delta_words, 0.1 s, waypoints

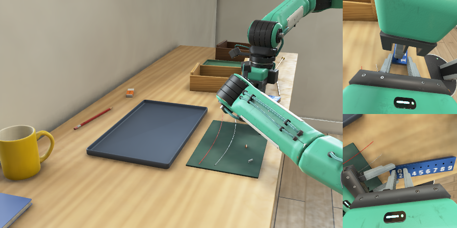R 249 401 993, 0 100 1, 53 0 85, 20. L 241 415 970, 44 55 71, 85 0 -52, 40. Camera 1233, 0 39 92, 100 1 0

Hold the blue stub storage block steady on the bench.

R down 4 tipaway 0 L right 0 tipleft 1 close 10
